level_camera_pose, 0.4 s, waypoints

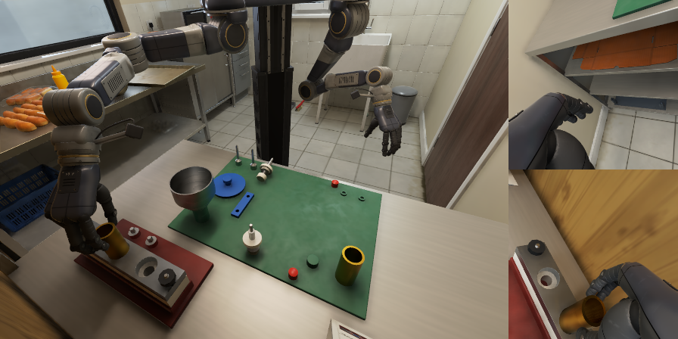R -309 357 271, -1 100 -2, 5 -2 -100, 40, tips 15 20 124, 24 75 125, 6 75 125, -10 43 56, -22 42 51. L 433 489 734, -2 100 9, -26 -9 96, 96, tips 15 12 123, 21 -106 124, 4 -106 125, -13 -107 122, -28 -104 102. Base. Camera 1321, -3 63 78, 100 6 0
R423589318499600498505498400040t500500500i500500500m500500500r500500500l500500500 L608622434498600509474491596096t500500500i500500500m500500500r500500500l500500500 B500500500

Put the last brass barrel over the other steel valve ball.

R423589318499600498505498400054t500492500i500507500m500506500r500497508l501497506
